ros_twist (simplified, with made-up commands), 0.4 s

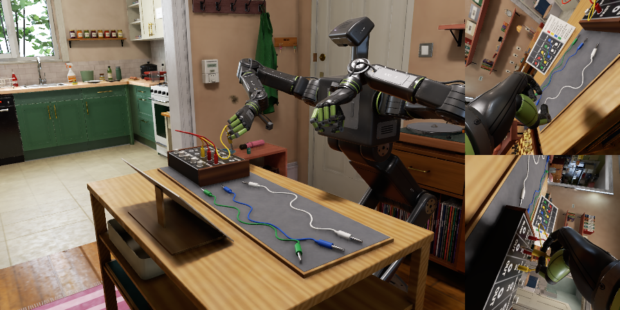R 529 -139 140, 81 -24 -54, 32 95 5, 2, tips 17 34 106, 19 56 108, 6 45 62, -10 43 56, -22 41 51. L 396 237 201, 21 27 -94, -97 16 -17, 13, tips 17 -27 107, 17 -67 108, 6 -44 74, -10 -40 66, -21 -39 60. Base. Camera 1173 1041 450, -47 -84 -27, -87 50 -3

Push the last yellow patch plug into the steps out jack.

right_twist: {linear: {x: 0.047, y: 0.003, z: -0.017}, angular: {x: -0.20, y: -0.21, z: 0.13}}
right_gripper: {position: 0.000}
right_thumb: {thumb_x: 0.000, thumb_y: 0.000, thumb_z: 0.000}
right_index: {index_x: 0.000, index_y: 0.000, index_z: 0.000}
right_middle: {middle_x: 0.000, middle_y: 0.000, middle_z: 0.000}
right_ring: {ring_x: 0.000, ring_y: 0.000, ring_z: 0.000}
right_little: {little_x: 0.000, little_y: 0.000, little_z: 0.000}
left_twist: {linear: {x: -0.001, y: 0.000, z: 0.000}, angular: {x: 0.00, y: 0.00, z: 0.00}}
left_gripper: {position: 0.013}
left_thumb: {thumb_x: 0.000, thumb_y: 0.000, thumb_z: 0.000}
left_index: {index_x: 0.000, index_y: 0.000, index_z: 0.000}
left_middle: {middle_x: 0.000, middle_y: 0.000, middle_z: 0.000}
left_ring: {ring_x: 0.000, ring_y: 0.000, ring_z: 0.000}
left_little: {little_x: 0.000, little_y: 0.000, little_z: 0.000}
cmd_vel: {linear: {x: 0.000, y: 0.000}, angular: {z: 0.000}}
